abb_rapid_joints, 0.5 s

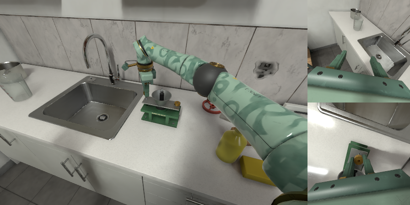R joints 93 22 -77 43 -141 117 -94, 642 -262 1032, 1 -1 -100, 97 -26 1, 25. L joints 52 46 -25 129 67 -116 -96, 545 287 1170, 86 7 -50, 9 -100 1, 72. Torso joints 350. Base. Head -28 38. Camera 138 -40 1399, 70 -37 -62, -46 -89 0
T_ROB_R: MoveAbsJ [92.8,21.9,-76.7,42.8,-141.0,117.2,-94.4], vmax, fine, tool0;
T_ROB_R: g_MoveTo 25.0;
T_ROB_L: MoveAbsJ [51.8,45.6,-24.6,129.4,67.2,-116.0,-95.8], vmax, fine, tool0;
T_ROB_L: g_MoveTo 71.6;
Set_torso [350.0];
Set_base [0.0,0.0,0.0];
Set_head [-27.6,38.1];

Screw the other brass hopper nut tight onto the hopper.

T_ROB_R: MoveAbsJ [91.8,21.3,-76.5,41.5,-140.9,115.7,-94.2], vmax, fine, tool0;
T_ROB_R: g_MoveTo 15.1;
